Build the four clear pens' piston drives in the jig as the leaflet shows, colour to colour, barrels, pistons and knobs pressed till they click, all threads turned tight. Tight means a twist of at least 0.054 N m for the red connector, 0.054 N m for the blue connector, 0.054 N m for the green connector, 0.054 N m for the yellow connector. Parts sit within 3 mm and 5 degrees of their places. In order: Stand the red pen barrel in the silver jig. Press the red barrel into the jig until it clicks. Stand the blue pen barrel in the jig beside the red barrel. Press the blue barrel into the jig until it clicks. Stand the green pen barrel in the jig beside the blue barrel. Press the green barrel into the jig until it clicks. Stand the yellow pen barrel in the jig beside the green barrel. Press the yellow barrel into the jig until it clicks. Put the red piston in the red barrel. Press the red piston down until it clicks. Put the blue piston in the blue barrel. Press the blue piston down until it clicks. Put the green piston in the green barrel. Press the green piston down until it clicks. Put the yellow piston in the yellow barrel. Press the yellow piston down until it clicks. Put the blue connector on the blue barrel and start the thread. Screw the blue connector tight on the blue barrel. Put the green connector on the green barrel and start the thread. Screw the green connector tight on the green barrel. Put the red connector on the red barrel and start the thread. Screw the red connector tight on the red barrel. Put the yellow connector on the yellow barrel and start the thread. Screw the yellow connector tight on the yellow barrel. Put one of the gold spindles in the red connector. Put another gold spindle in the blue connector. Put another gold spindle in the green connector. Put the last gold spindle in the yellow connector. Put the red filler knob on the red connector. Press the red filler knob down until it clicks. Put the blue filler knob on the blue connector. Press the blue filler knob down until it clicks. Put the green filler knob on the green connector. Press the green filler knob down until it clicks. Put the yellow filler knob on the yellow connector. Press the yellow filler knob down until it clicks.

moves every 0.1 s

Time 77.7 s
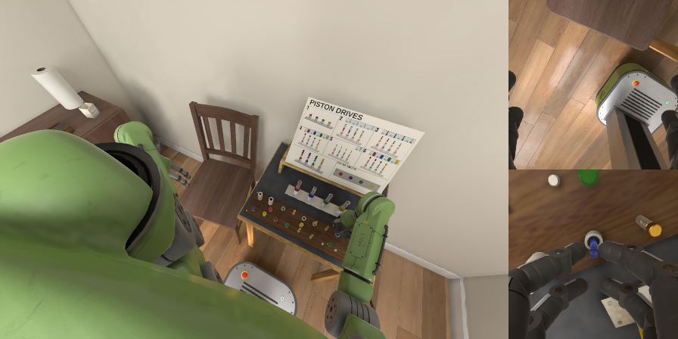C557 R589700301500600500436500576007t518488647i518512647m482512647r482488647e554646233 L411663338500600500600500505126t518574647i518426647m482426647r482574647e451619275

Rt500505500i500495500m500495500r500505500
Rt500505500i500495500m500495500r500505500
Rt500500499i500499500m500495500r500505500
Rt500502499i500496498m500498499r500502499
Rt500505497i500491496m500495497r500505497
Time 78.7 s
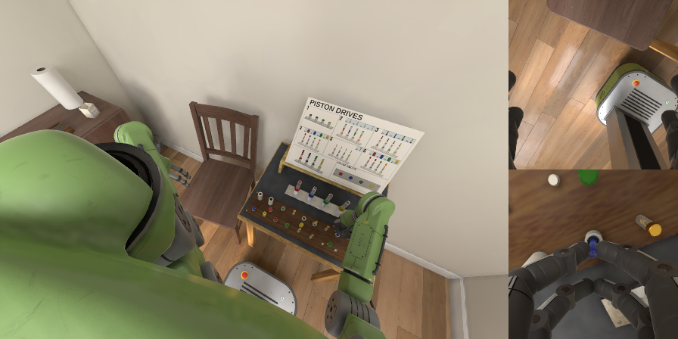C557 R589700301500600500436500576002t518491647i518509647m482506646r482494646e554646233 L411663338500600500600500505126t518574647i518426647m482426647r482574647e451619275

R500484500
R499471502
R496460506
R492455515
R487456525
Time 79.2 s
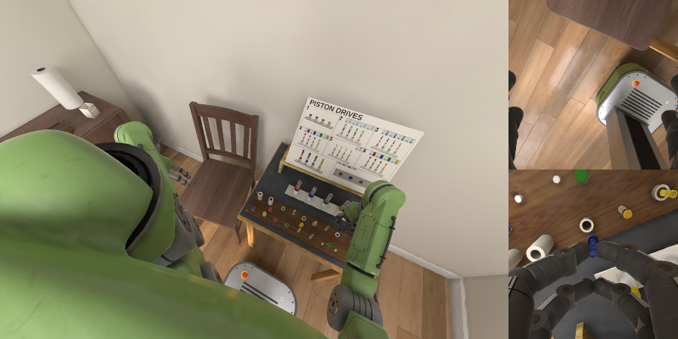C557 R587684305500600500436500577002t518491647i518510647m482506646r482494646e555643238 L411663338500600500600500505126t518574647i518426647m482426647r482574647e451619275

R483461533
R480467539
R479474542
R478479544
R477486544
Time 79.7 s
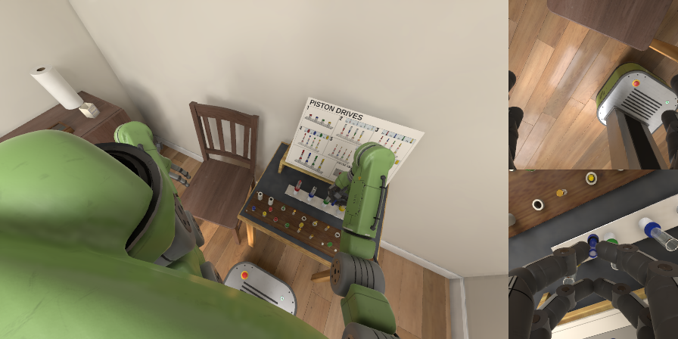C557 R576668326500600499436501577002t518491647i518510647m482506646r482494646e557632256 L411663338500600500600500505126t518574647i518426647m482426647r482574647e451619274

R478491542
R482496534
R486501526
R491505518
R495506510
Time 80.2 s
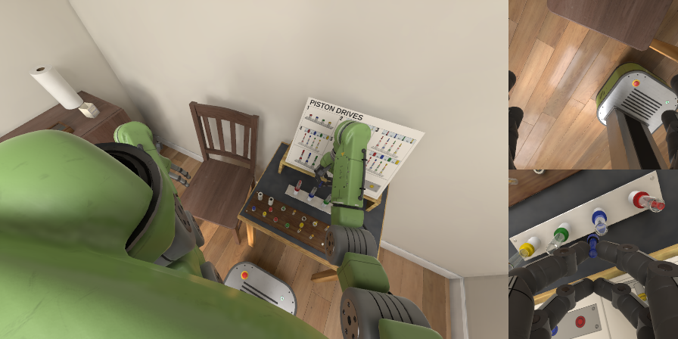C557 R567667343500600499436501577002t518491647i518510647m482506646r482494646e555627271 L411663338500600500600500505126t518574647i518426647m482426647r482574647e451619274

R498506504
R500505500
R501502499501501500500
hold
hold
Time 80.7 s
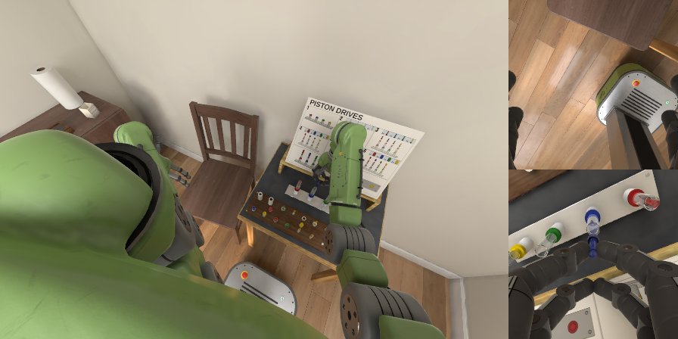C557 R567669345500600500436500577002t518491647i518510647m482506646r482494646e555627271 L411663338500600500600500505126t518574647i518426647m482426647r482574647e451619274

R498505497
R497510496
R498511496
R499510498
R500511498
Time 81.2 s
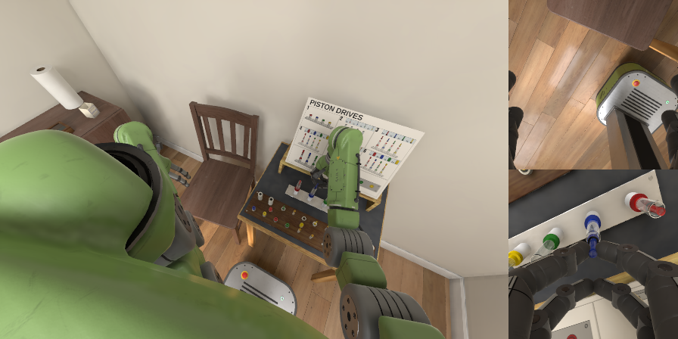C557 R566674344500600500436500577002t518491647i518510647m482506646r482494646e554629270 L411663338500600500600500505126t518574647i518426647m482426647r482574647e451619274

R500512498
R501511498
R501508499t500504499i500495498m500497499r500503499
R500505499t500501500i500498500m500499500r500501500
R500503498t500499500i500501500m500501500r500499500
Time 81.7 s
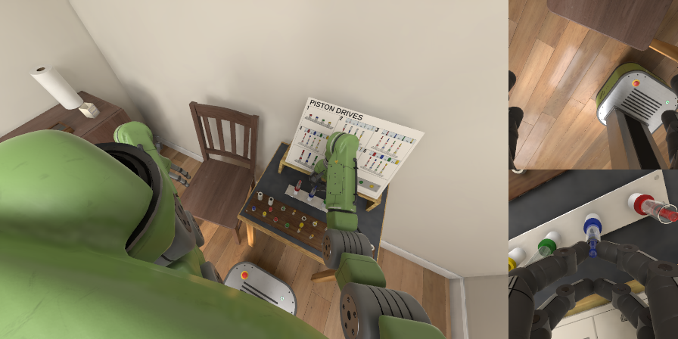C557 R566679344500600500436500577003t518491647i518510647m482507646r482493646e554631269 L411663338500600500600500505126t518574647i518426647m482426647r482574647e451619274

Rt500499500i500501500m500501500r500499500
R501500499t500498500i500502500m500502500r500498500
Rt500497500i500502500m500503500r500497500
Rt500495500i500505500m500506500r500495500
Rt500496499i500504499r500495500
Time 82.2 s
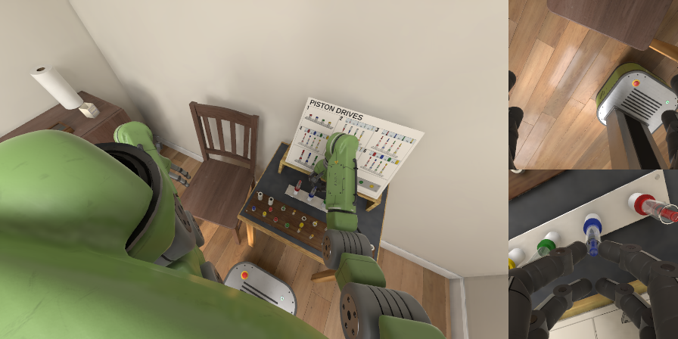C557 R566679344500600500436500577009t518487647i518513647m482510646r482490646e554631269 L411663338500600500600500505126t518574647i518426647m482426647r482574647e451619274

Ri500502499m500505500r500495500
hold
R500496499r500498501
R500493499t500503500i500497500m500498501r500501501
R501491499t500504500i500495500m500496500r500504500
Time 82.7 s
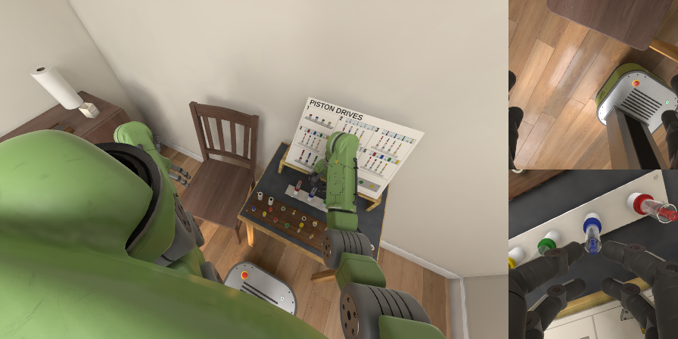C557 R566678344500600500436500577013t518485646i518515647m482514646r482485647e554631269 L411663338500600500600500505126t518574647i518426647m482426647r482574647e451619274

R501492499t500504500m500496500r500505500
Rt500504500i500495500m500495500r500505500
Rt500504500i500495500m500495500r500505500
R500502499t500504500i500495500r500505500
R501506498t500504500i500495500m500495500r500505500
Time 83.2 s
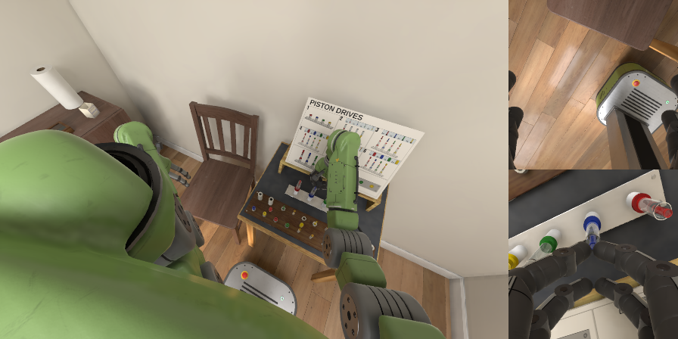C557 R566677344500600500436500577000t518492646i518507647m482508647r482492647e554630269 L411663338500600500600500505126t518574647i518426647m482426647r482574647e451619274

R501507498t500504500m500496500r500504500
R501507497t500505498i500491496m500491496r500509496
R501508497
R501508497i500490495
Ri500493497
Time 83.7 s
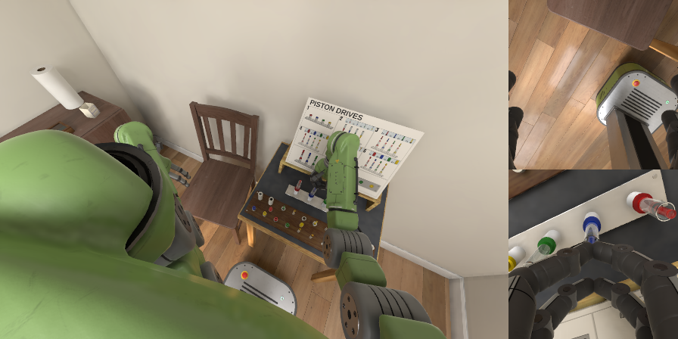C557 R566678345500600500436500577000t518495645i518505646m482506646r482494647e555630270 L412663338500600500600500505126t518574647i518426647m482426647r482574647e452619275

hold
hold
R500508496
R500507496
R500501497
R500495498500499500500
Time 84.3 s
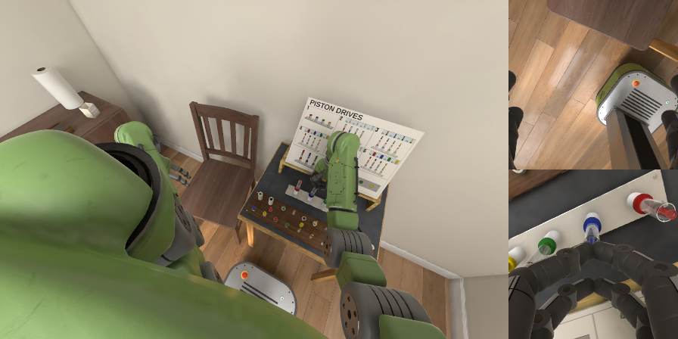C557 R566678344500600500436500577000t518495645i518505646m482506646r482494646e555630270 L412663338500600500600500505126t518574647i518426647m482426647r482574647e452619275

R498490499501497500500t500499500i500497499m500497498r500503498
R495486498501495500500t500494500i500505500m500504499r500495499
R483487492500491500500t500491501i500510500m500509500r500490500
R470491487500486499500t500492501i500510501m500509501
R459500484500482499500i500508501m500507501
